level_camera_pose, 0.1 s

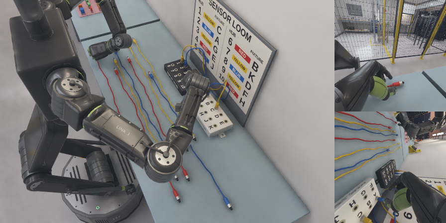R 129 776 709, 52 79 32, -60 7 80, 12, tips 14 28 124, 15 66 125, 6 43 74, -10 40 65, -21 39 59. L -366 855 1042, -35 74 58, 90 9 43, 12, tips 15 -28 124, 15 -66 125, 6 -44 74, -10 -40 66, -22 -40 59. Base. Camera 896, 0 79 61, 100 0 0
R532694427552579532440507580012t500500500i500500500m500500500r500500500l500500500 L408714511465574558590509543012t500500500i500500500m500500500r500500500l500500500 B500500500

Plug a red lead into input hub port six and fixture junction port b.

R528692424545585526432514572012 L408714510465574558590509543012l500500499
